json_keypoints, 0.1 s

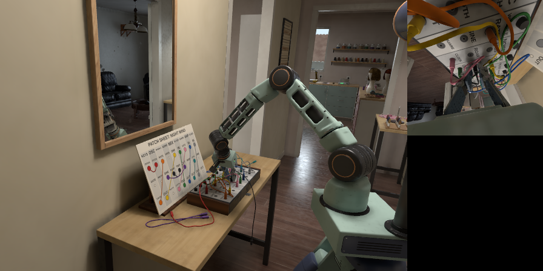R 394 -407 883, -23 -55 -80, 92 -38 0, 18. Base. Camera 430 883 1450, 8 -96 -28, -100 -9 3
{"arm": {"points": [421.1, -340.5, 979.1, 375.9, -399.2, 882.7, 411.4, -413.9, 882.7]}, "base": [0.0, 0.0, 0.000]}

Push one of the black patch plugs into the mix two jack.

{"arm": {"points": [419.6, -344.1, 983.8, 371.2, -401.4, 887.4, 413.1, -418.7, 887.4]}, "base": [0.1, 0.1, 0.000]}
